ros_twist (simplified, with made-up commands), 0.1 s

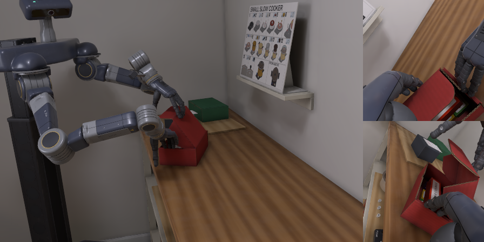R 525 -160 929, -3 19 -98, 6 98 19, 96, tips 15 -12 123, 21 108 123, 4 111 124, -12 107 121, -28 104 102. L 512 -19 1041, -2 1 -100, -98 18 2, 96, tips 15 12 123, 21 -108 123, 4 -108 125, -13 -107 121, -27 -104 103. Base. Camera 933 -1383 1421, -25 93 -28, 97 24 -6

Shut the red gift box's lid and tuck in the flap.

right_twist: {linear: {x: 0.000, y: 0.000, z: 0.000}, angular: {x: 0.00, y: 0.00, z: 0.00}}
right_gripper: {position: 0.091}
right_thumb: {thumb_x: 0.000, thumb_y: 0.000, thumb_z: 0.000}
right_index: {index_x: 0.000, index_y: 0.000, index_z: 0.000}
right_middle: {middle_x: -0.004, middle_y: -0.011, middle_z: -0.002}
right_ring: {ring_x: -0.003, ring_y: -0.012, ring_z: 0.002}
right_little: {little_x: 0.000, little_y: 0.000, little_z: 0.000}
left_twist: {linear: {x: 0.000, y: 0.000, z: 0.000}, angular: {x: 0.00, y: 0.00, z: 0.00}}
left_gripper: {position: 0.096}
left_thumb: {thumb_x: 0.000, thumb_y: 0.000, thumb_z: 0.000}
left_index: {index_x: 0.000, index_y: 0.000, index_z: 0.000}
left_middle: {middle_x: 0.000, middle_y: 0.000, middle_z: 0.000}
left_ring: {ring_x: 0.000, ring_y: 0.000, ring_z: 0.000}
left_little: {little_x: 0.000, little_y: 0.000, little_z: 0.000}
cmd_vel: {linear: {x: 0.000, y: 0.000}, angular: {z: 0.00}}
